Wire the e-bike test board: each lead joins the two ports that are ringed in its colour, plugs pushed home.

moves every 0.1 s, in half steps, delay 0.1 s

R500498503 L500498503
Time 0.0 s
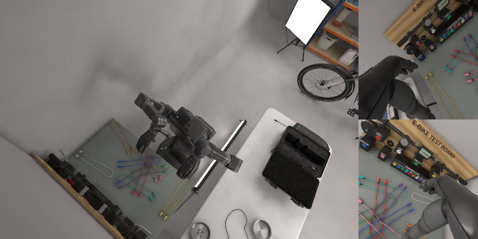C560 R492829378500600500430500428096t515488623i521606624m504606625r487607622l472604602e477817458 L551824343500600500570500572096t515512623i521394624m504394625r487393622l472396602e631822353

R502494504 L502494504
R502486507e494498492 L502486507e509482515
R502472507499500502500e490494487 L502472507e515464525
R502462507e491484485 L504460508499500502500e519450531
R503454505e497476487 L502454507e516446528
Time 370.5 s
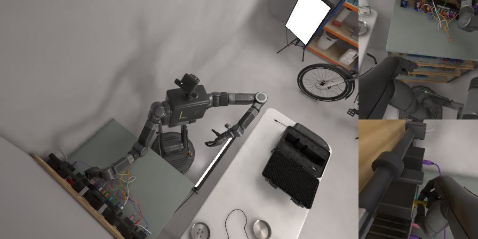C560 R393888335463586464430500571000t513541603i517563609m507545563r490543556l478542551e476878389 L606864416443566548543474586096t515512623i521394624m504394625r487393622l472396602e692810473

R500498500t506510495i504478487m500499504r500500503l501498502
R501498502500500500500t505495502i501495497m500500506r501497505l501498506
R503498500t504489504i500502499m500498508r500498505l501498507
R504498499t503489504m500499507r500499503
R508498501t501491501i499503499m500500505r500500502
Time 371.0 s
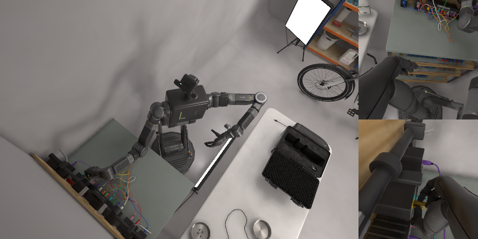C560 R393888336463586464430500572005t518533607i518563608m507543570r490540561l479539557e476879390 L606864416443566549543473586096t515512623i521394624m504394625r487393622l472396602e692810473

R511492509t500497499m500500502r500500502l500500502
R514488517t500501499m500501502r500500502e502512511
R519482528m500500501r500500502
R523480539i500499500r500500502
R524478546r500500502
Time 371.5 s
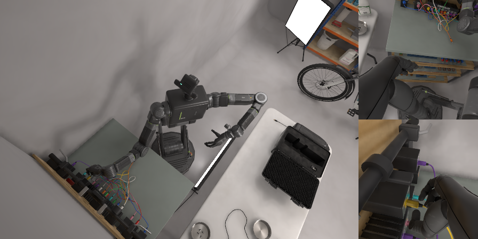C560 R396886339463586464430500571010t518529607i517566607m507543574r490540564l478539560e477881392 L606864416443566549543473586096t515512623i521394624m504394625r487393622l472396602e692810473

R524482543
R516488528
hold
hold
hold
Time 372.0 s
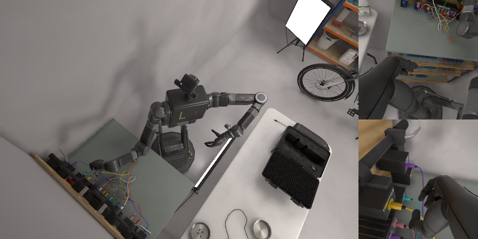C560 R400883347463586464430500571009t518530607i518565607m507543574r490540566l478539560e480885396 L606864416443566549543473586096t515512623i521394624m504394625r487393622l472396602e692810473

hold
hold
R517496517500498500500
R533496532500494500500
R542500540501480502500
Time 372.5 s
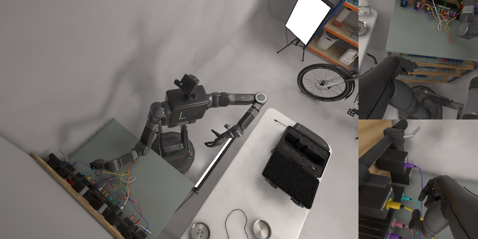C560 R402883348464586464429500571009t518530607i518565607m507543574r490540566l478539560e480886396 L606864416443566549543473586096t515512623i521394624m504394625r487393622l472396602e692810473

R541504536500462500500
R540508531500450500500e514546568
R538510528500444500500e509542572
R539514527500438500500e506538577
R539514527500434500500e504532578
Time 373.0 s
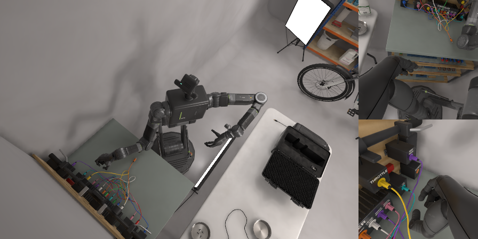C560 R413885356479586453408499539009t518530607i518565607m507543574r490540566l478539560e485897410 L606864416443566549543473586096t515512623i521394624m504394625r487393622l472396602e692810473

R541516526500432500500e500526579
R539516524500432500500e494520576
R538518523500432500500e489514573
R538518520499432498500e482508568
R537518518499432498500
